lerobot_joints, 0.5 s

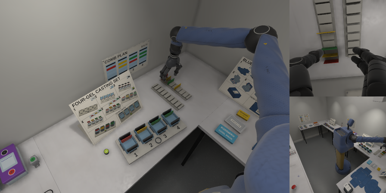R joints 106 48 -126 76 -69 16 29, 860 -547 119, -1 1 -100, 3 100 1, 88, tips 0 -56 176, 15 55 179, -15 55 178. Torso joints 726. Base. Camera 196 169 1001, 51 -38 -77, -55 -83 5
{"j1.pos": 105.9, "j2.pos": 48.1, "j3.pos": -126.5, "j4.pos": 75.9, "j5.pos": -68.9, "j6.pos": 16.3, "j7.pos": 29.0, "grip.pos": 58, "thumb_x.pos": 0.0, "thumb_y.pos": -55.7, "thumb_z.pos": 176.3, "index_x.pos": 15.2, "index_y.pos": 54.7, "index_z.pos": 178.5, "middle_x.pos": -15.2, "middle_y.pos": 54.7, "middle_z.pos": 178.3, "t1.pos": 725.6, "forward.pos": 0.0, "left.pos": 0.0, "turn_left.pos": 0.0}

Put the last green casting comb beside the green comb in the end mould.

{"j1.pos": 102.0, "j2.pos": 47.2, "j3.pos": -126.4, "j4.pos": 68.8, "j5.pos": -66.9, "j6.pos": 16.8, "j7.pos": 24.2, "grip.pos": 58, "thumb_x.pos": 0.0, "thumb_y.pos": -56.6, "thumb_z.pos": 176.4, "index_x.pos": 15.2, "index_y.pos": 55.1, "index_z.pos": 178.5, "middle_x.pos": -15.2, "middle_y.pos": 54.3, "middle_z.pos": 178.3, "t1.pos": 725.6, "forward.pos": 0.0, "left.pos": 0.0, "turn_left.pos": 0.0}
